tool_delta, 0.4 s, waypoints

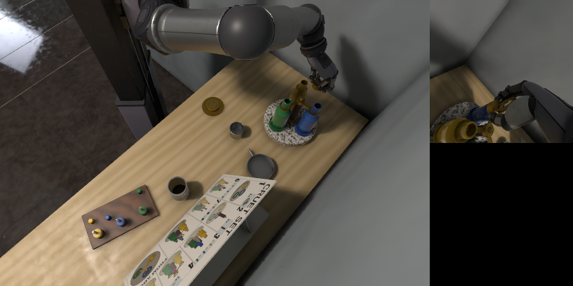R 304 662 495, 1 100 0, 71 -1 -70, 20, tips 13 23 104, 20 56 105, 5 55 105, -8 36 47. Base. Camera 873, 0 91 42, 100 0 0

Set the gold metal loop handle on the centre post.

R461488517501498522486t502515496i499492498m500493498r500500500 B500500500
